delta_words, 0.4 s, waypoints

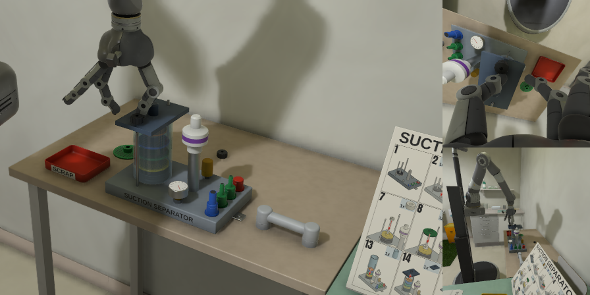R -168 569 1234, 0 100 0, -97 0 24, 36, tips 0 -31 176, 30 122 159, 0 28 178, -30 124 158. Base. Camera 782, 3 47 88, 100 -6 0

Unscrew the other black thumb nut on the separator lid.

R left 25 near 20 tipaway 0 close 2t500501500i500503497m500500500r500501499 B500500500
